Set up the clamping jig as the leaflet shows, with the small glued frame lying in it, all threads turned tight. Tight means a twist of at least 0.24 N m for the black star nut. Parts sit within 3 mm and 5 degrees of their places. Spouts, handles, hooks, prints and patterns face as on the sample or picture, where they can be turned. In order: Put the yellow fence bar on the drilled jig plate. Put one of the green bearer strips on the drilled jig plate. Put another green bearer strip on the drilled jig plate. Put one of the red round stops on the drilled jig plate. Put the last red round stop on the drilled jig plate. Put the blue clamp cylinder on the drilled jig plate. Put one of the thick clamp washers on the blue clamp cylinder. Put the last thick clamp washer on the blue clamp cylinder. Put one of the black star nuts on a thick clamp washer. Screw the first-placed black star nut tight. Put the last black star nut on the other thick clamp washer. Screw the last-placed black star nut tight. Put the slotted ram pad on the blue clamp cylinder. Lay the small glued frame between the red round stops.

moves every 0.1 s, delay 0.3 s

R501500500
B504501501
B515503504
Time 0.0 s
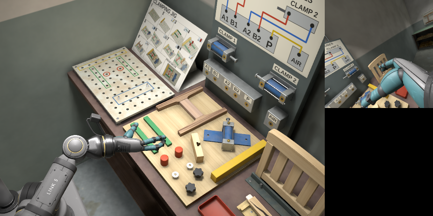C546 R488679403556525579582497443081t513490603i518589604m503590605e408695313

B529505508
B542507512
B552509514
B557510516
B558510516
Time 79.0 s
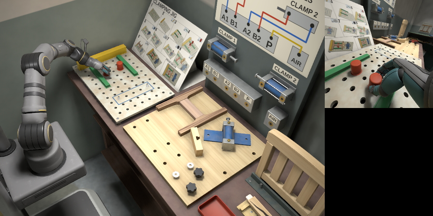C546 R426753567537582544577500436029t512517605i518559606m503558606e379685489

R501474500t500489500i500513500m500513500
R501480499
R501489499
hold
hold
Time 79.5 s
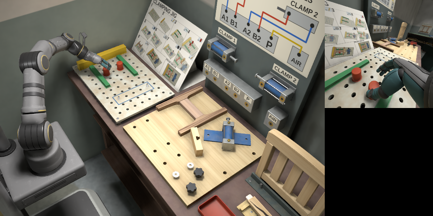C546 R426744566537582544577500436052t512507605i518571606m503571606e379682487

hold
B501500500
B510500500
R501499500 B525500500
B540500499
B549500499
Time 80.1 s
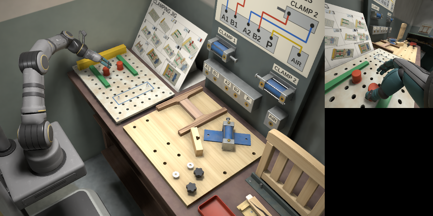C546 R426741566537582544577500436058t512504605i518574606m503574606e379681486

B550500499
B544500499
B531500500
B514500500
hold
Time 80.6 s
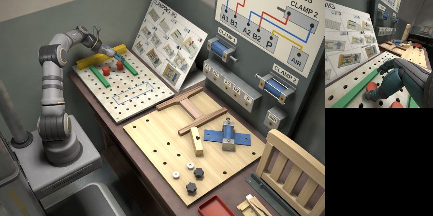C546 R443742578537582544576500436058t512504605i518574606m503574606e396681498

hold
hold
hold
hold
hold
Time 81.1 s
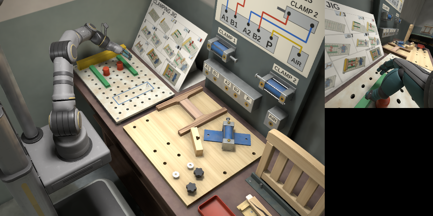C546 R449741583537582544576500436058t512504605i518574606m503574606e403681503

R509499490500499500500
R519498480499497501500
R532498466498496502500
R540497457498495502500
R545497452498494502500
R547497450498494502500
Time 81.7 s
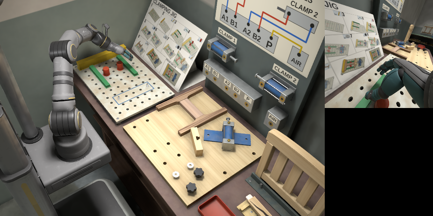C546 R452741580537582544577500436058t512504605i518574606m503574606e404679501

R547498450497493502500
R547497450497494502500
R548497449497494502500
R547497449497494502500
R547497449497494502500
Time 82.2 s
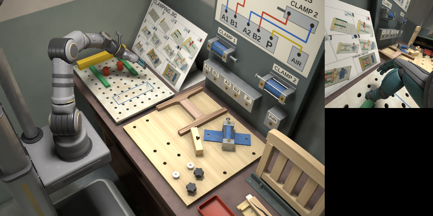C546 R470740561530584545583500444058t512504605i518574606m503574606e409668487

R547497450497494501500
R547497450497493501500
R547498450497493501500
R547497450498494502500
R547497450498494502500
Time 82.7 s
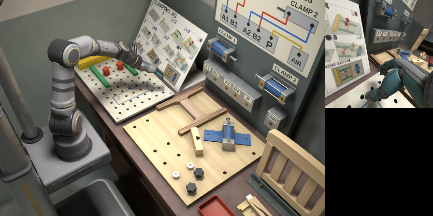C546 R490739540524587543587500451058t512504605i518574606m503574606e414662475

R548497450497494501500
R548497450497493501500
R548497450497493501500
R547497450497493501500
R547496450497493500500
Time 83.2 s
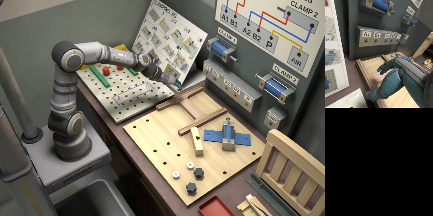C546 R510738519518589542592501460058t512504605i518574606m503574606e419661469

R547497450497494500500
R548497450497494500500
R548497449497493501500
R547497449497493501500
R547497449497493500500
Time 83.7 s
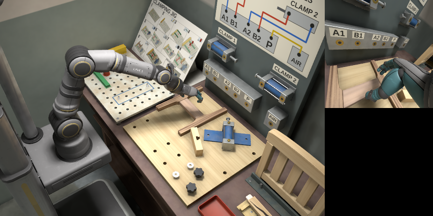C546 R530737499512591540595500469058t512504605i518574606m503574606e431663463

R547499449497494500500
R546501450497494500500
R543506453498494500500
R539510458498494500500
R528514470
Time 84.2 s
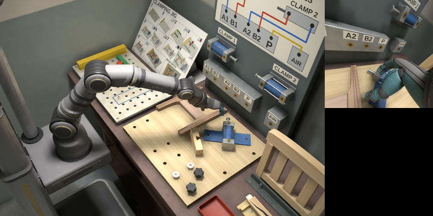C546 R550736478508593536598500479058t512504605i518574606m503574606e446671453

R517515483
R507511493
R502507498
hold
R500501500
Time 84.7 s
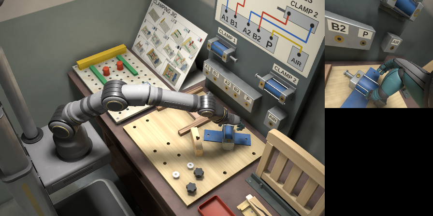C546 R565741462504594534599501486058t512504605i518574606m503574606e459684445

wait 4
R499500501
hold
hold
hold
R500503507
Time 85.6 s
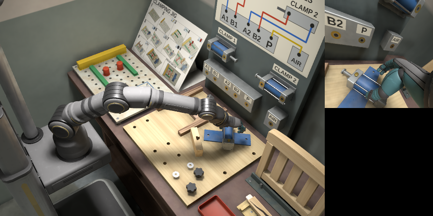C546 R565742461505594534599500485058t512504605i518574606m503574606e460685445

R501508513
R501516513
R501522507
R500526502
R500525500
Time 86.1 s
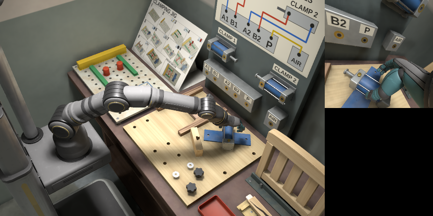C546 R565744464505594534599500485058t512504605i518574606m503574606e460685446

R500520500
R500513500
R500506500
hold
hold
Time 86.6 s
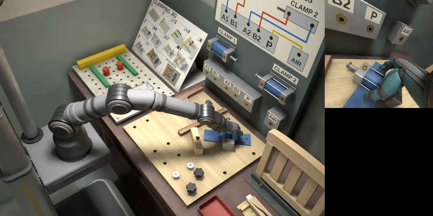C546 R565754465505594534599500485058t512504605i518574606m503574606e462688446

hold
Rt500503500i500499500m500497500
Rt500505500i500497500m500495500
hold
Rt500504500i500497500m500495500
Rt500504500i500497500m500495500
Rt500504500i500497500m500494500
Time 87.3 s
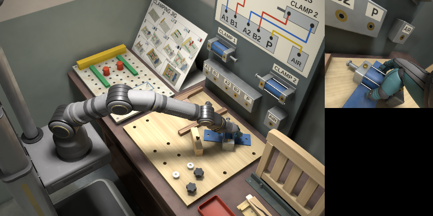C546 R565755465505594534599500485053t512507605i518573606m503571606e462688446

Rt500504500i500497500m500494500
Rt500504500i500496500m500494500
Rt500504500i500496500m500499500
Rt500504500i500495500m500500499
Rt500499500i500494500
Ri500494500
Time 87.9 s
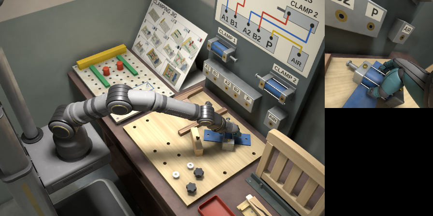C546 R565755465505594534599500485041t512512605i518568606m503564606e462688446

Rt500501500i500498500m500499500
Rt501514498i500491498m500495499
Rt502527494i499484496m500491498
Rt503534489i499479493m500489497
Rt503532489
R500498500t503533488i500477492m501488496
R500496500
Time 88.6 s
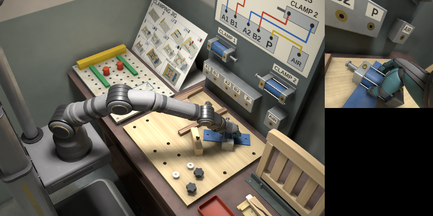C546 R565755465505594534599500485034t513515605i518561606m503562605e462688446

R500493500
R500489500
R500485500
R500483500
R500481500
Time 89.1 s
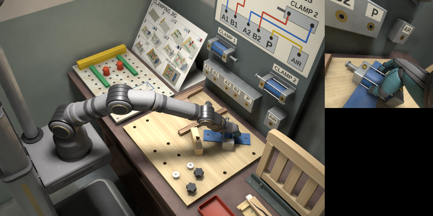C546 R565755465505594534599501485033t512516605i519561605m504562605e462688446

R498479501499499500500
R490477506499497500500
R478475514500495500500t506533488i498479493
R463478524500492500500
R452482532500490500500e466465497
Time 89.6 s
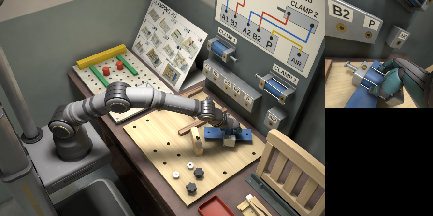C546 R565748465505594534599500486033t511516604i519561605m504562605e461686447

R445488537500488500500
R442491538500488500500
R441494539500487500500
R441495539500487501500
R441495539500487501500
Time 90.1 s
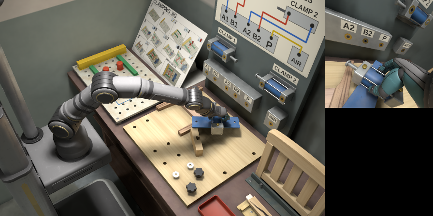C546 R550740475501594534600500497033t513516605i518561605m504562605e449674446

R441495539500487501500
R441495539500487501500
R442496539500487501500
R442496539500487501500
R442495539500487500500
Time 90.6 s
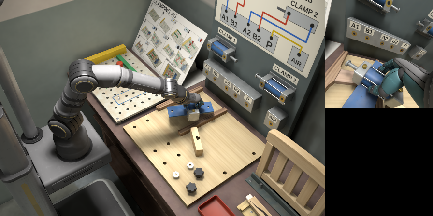C546 R525738491495594534599499515033t513516605i518561605m504562605e433663448

R442495539500487500500
R442495539500487501500
R442496539500487501500
R442496539500487501500
R442497538500487500500
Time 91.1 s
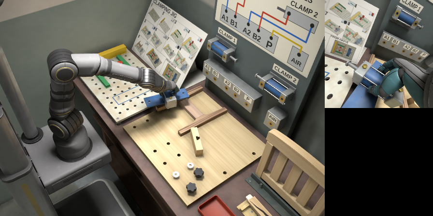C546 R502736506490594532595500531033t513516605i518561605m504562605e416658455

R443500537501488500500e465504510
R450509533501489501500e478503505
R459519528500491501500
R474524518500494501500
R487523508
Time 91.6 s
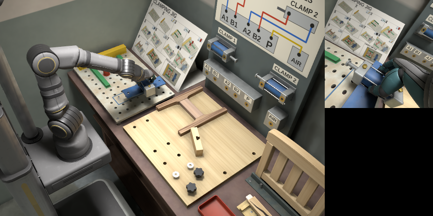C546 R474736524483594529586500550033t513516605i518561605m504562605e399659461

R497515502
hold
R501502500
hold
hold
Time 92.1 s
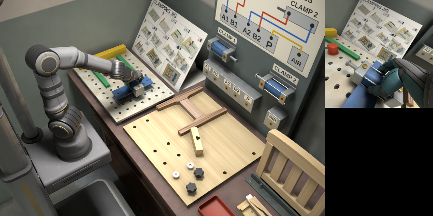C546 R463744532480594528582500557033t513516605i518561605m504562605e401658460

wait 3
R501498499
R502498499
hold
hold
R501499499
hold
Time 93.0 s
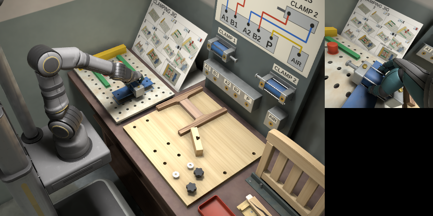C546 R463745532480594528582500557033t513516605i518561605m504562605e402658460

hold
R500501500499500500500
R500503500498501500500
R501505500
R501506499
R501508499499500500500
R501510499
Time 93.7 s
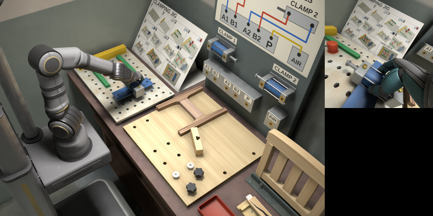C546 R463746532480594527582501557033t513516605i518561605m504562605e403658460

R501510500
R501510500
R500507500
R501504499
hold
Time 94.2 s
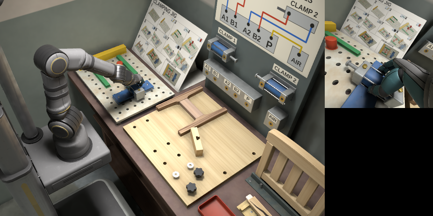C546 R463750532480595526582502557033t513516605i518561605m504562605e408658459

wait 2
R500500500t502526493i499484496m500491498
R500499500t501509498i500494499m500497499
Rt500499500i500501500m500501500
R500497499t500499500i500501500m500501500
R500494499t500499500i500502500m500502500
